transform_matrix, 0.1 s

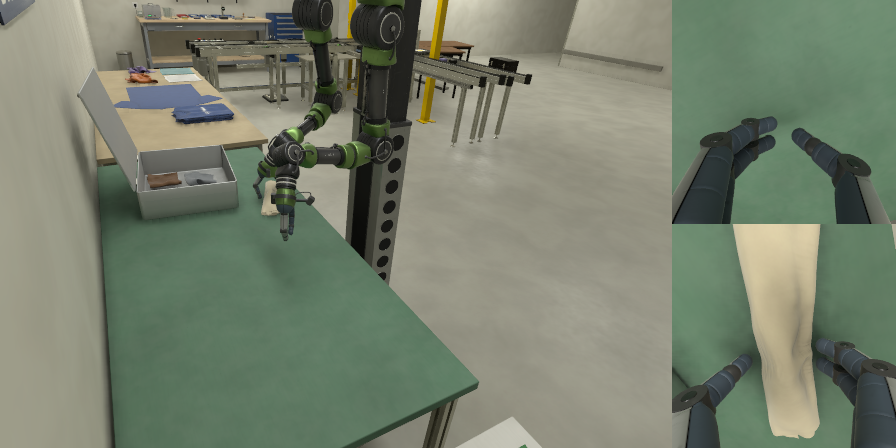R 302 -143 22, -2 1 -100, -92 39 2, 69, tips 0 -44 146, 12 43 147, -12 43 147. L 419 332 137, 0 0 -100, 50 87 0, 16, tips 0 17 146, 12 -16 147, -12 -16 147. Base. Camera 812 1345 817, -42 -75 -51, -88 46 4
right matrix: -0.386 -0.922 -0.020 0.302 -0.923 0.386 0.005 -0.143 0.003 0.020 -1.000 0.022; gripper: 0.069; thumb: 0.000 -0.044 0.146; index: 0.012 0.043 0.147; middle: -0.012 0.043 0.147
left matrix: -0.867 0.499 0.002 0.419 0.499 0.867 0.002 0.332 0.000 0.003 -1.000 0.137; gripper: 0.016; thumb: 0.000 0.017 0.146; index: 0.012 -0.016 0.147; middle: -0.012 -0.016 0.147
base: 0.000 0.000 0.000

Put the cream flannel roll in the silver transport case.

right matrix: -0.386 -0.922 -0.019 0.301 -0.923 0.386 0.005 -0.143 0.003 0.019 -1.000 0.015; gripper: 0.070
